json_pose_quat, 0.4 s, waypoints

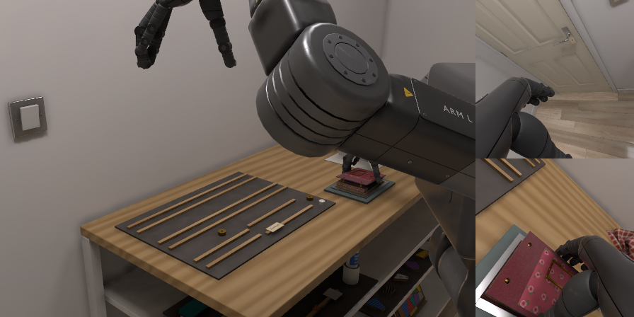R 70 -704 47, 0 -2 -100, 83 -56 1, 96, tips 15 -12 123, 21 104 125, 4 103 125, -12 103 122, -27 96 107. L 465 82 531, 0 0 -100, -100 0 0, 96, tips 15 12 123, 21 -106 124, 4 -106 125, -13 -107 122, -28 -104 102. Base. Camera 331 787 646, 8 -93 -35, -100 -9 0
{"right": {"position": [0.070, -0.704, 0.047], "rotation": [0.008, 0.884, 0.467, -0.003], "gripper": 0.096, "thumb": [0.015, -0.012, 0.123], "index": [0.021, 0.104, 0.125], "middle": [0.004, 0.103, 0.125], "ring": [-0.012, 0.103, 0.122], "little": [-0.027, 0.096, 0.107]}, "left": {"position": [0.465, 0.082, 0.531], "rotation": [0.001, 0.707, -0.707, 0.000], "gripper": 0.096, "thumb": [0.015, 0.012, 0.123], "index": [0.021, -0.106, 0.124], "middle": [0.004, -0.106, 0.125], "ring": [-0.013, -0.107, 0.122], "little": [-0.028, -0.104, 0.102]}, "base": [0.000, 0.000, 0.000]}

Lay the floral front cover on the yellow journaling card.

{"right": {"position": [0.072, -0.703, 0.040], "rotation": [0.008, 0.882, 0.471, -0.003], "gripper": 0.087, "thumb": [0.015, -0.010, 0.123], "index": [0.021, 0.103, 0.125], "middle": [0.004, 0.102, 0.125], "ring": [-0.012, 0.102, 0.122], "little": [-0.028, 0.097, 0.106]}}
